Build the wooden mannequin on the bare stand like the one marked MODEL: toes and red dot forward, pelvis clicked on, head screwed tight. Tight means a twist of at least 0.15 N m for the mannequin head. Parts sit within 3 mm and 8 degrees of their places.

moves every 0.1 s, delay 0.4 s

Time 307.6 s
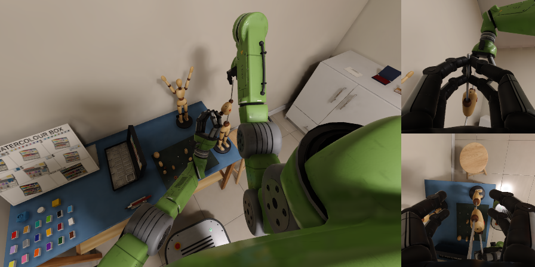C556 R543613387513597522554512417069t518457646i518543647m482543647r482457646e538591307 L511621355524429567581477446000t519507646i518493646m482493647r482507646e466622256 E477556

R513492509 L509489499494493505500
R510493507 L510489500494494506500
R506495504 L509489501494495506500t499479488i501530481m501532481r501469481
R503497501 L508489503493495505500
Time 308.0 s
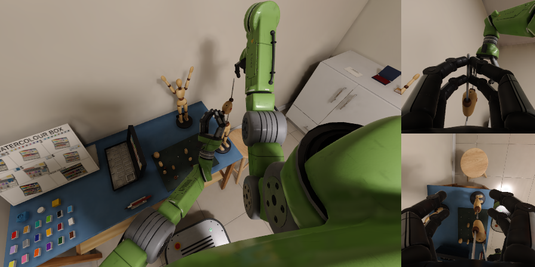C556 R551609394513597522554512417069t518457646i518543647m482543647r482457646e541587313 L514618354518432571587478456000t519507646i518492646m482493647r482507646e468620253 E477556

R501498499 L507490505492497505500
L507489505492498506500
L505491506492499506500
L504491506493500505500
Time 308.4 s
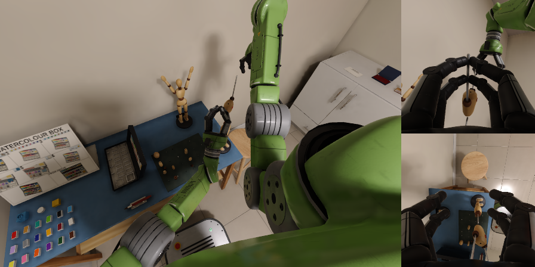C556 R555607397513597523555512417069t518457646i518543647m482543647r482457646e543585317 L518614355517440579592482466000t518507646i518493646m482493647r482507646e468615250 E477556

L504492506494500504500
L504493505494500504500
L504494504495500504500
L503495503496500503500
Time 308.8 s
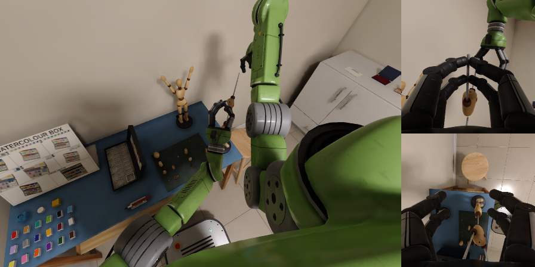C556 R556607398513596523555512417069t518457646i518543647m482543647r482457646e543585317 L521611358518452586595486472000t518507646i518493646m482493647r482507646e467609248 E477556

L502496502497500502500
L501497500498500502500
L500498499499500501500
hold
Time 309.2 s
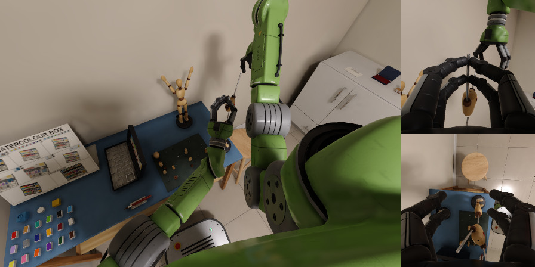C556 R556607398513596523555512417069t518457646i518543647m482543647r482457646e543585317 L523609361521460589596489473000t518507646i518493646m482493647r482507646e467605247 E477556

hold
hold
hold
R498499497
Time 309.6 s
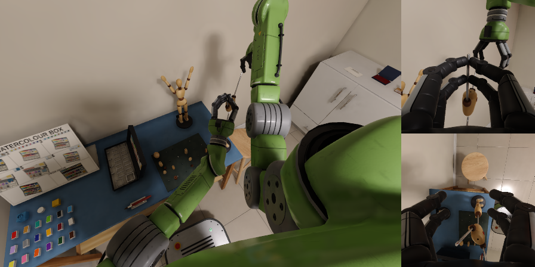C556 R556607398513596523555512417069t518457646i518543647m482543647r482457646e543585317 L524608362522464591596491473000t518507646i518493646m482493647r482507646e467604247 E477556

hold
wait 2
Re500499501 L500504499e500506501
L500508499
L500509499
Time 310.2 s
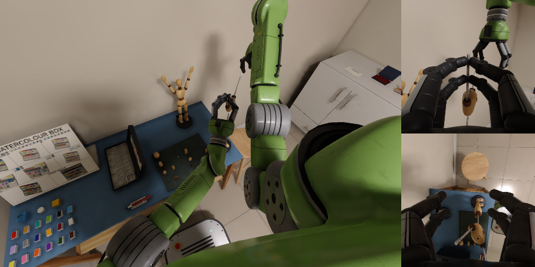C556 R555607397513596523555512417069t518457646i518543647m482543647r482457646e543585316 L524608362522464591596491473000t518507646i518493646m482493647r482507646e467604247 E477556

L500505499500500499500
L500505498
L499503498
L499503498
L499503499
